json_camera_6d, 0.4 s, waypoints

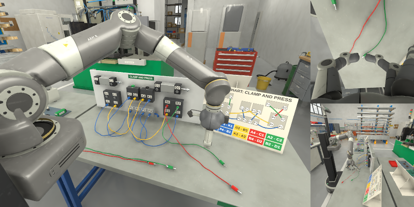R 246 178 705, 5 89 46, 41 -44 80, 14, tips 0 -19 158, 30 124 157, 0 17 160, -30 125 156. Base. Camera 1392, -2 -89 -45
{"arm": {"position": [0.246, 0.178, 0.705], "rotation": [-0.909, -0.150, 0.388, 0.413, -0.437, 0.799], "gripper": 0.014, "thumb": [0.000, -0.019, 0.158], "index": [0.030, 0.124, 0.157], "middle": [0.000, 0.017, 0.160], "ring": [-0.030, 0.125, 0.156]}, "base": [0.000, 0.000, 0.000]}

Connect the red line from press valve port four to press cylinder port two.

{"arm": {"position": [0.323, 0.282, 0.612], "rotation": [-0.595, -0.355, 0.721, 0.803, -0.305, 0.512], "gripper": 0.014, "thumb": [0.000, -0.020, 0.158], "index": [0.030, 0.124, 0.157], "middle": [0.000, 0.017, 0.160], "ring": [-0.030, 0.125, 0.156]}, "base": [0.000, 0.000, 0.001]}
